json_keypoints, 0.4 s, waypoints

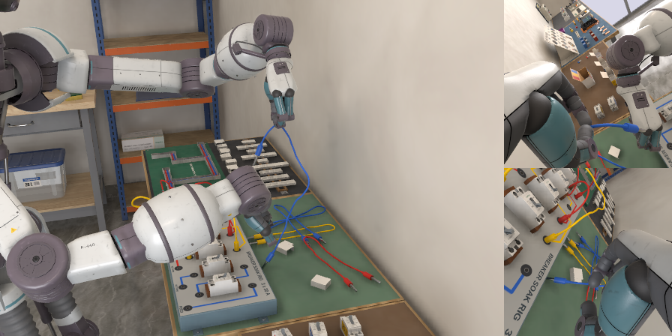R 731 24 145, 37 25 -90, -43 90 7, 11, tips 24 36 133, 26 81 135, 8 54 93. L 743 106 415, 1 -3 -100, -47 88 -4, 0, tips 25 -48 134, 28 -65 135, 9 -56 78. Base. Camera 1005 -1167 843, -24 89 -38, 97 24 -4
{"right": {"points": [686.2, -5.6, 252.5, 737.1, 9.9, 143.9, 723.9, 37.9, 146.1], "thumb": [24.0, 36.2, 132.9], "index": [25.9, 80.9, 135.0], "middle": [8.5, 54.4, 92.5]}, "left": {"points": [742.0, 109.8, 534.6, 738.5, 114.5, 414.4, 747.9, 96.8, 415.1], "thumb": [24.6, -48.1, 133.6], "index": [27.8, -64.9, 135.3], "middle": [8.6, -56.2, 78.4]}, "base": [0.0, 0.0, 0.000]}

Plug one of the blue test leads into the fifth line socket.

{"right": {"points": [704.8, 41.1, 208.1, 756.2, 56.7, 99.7, 743.2, 84.4, 101.9], "index": [25.8, 80.8, 135.0], "middle": [8.5, 54.7, 92.2]}, "left": {"points": [770.1, 129.6, 519.4, 767.1, 134.4, 399.2, 776.5, 116.8, 399.9], "thumb": [28.1, -70.6, 118.9], "index": [32.7, -44.2, 120.7], "middle": [8.6, -56.2, 78.3]}, "base": [0.1, 0.0, 0.000]}
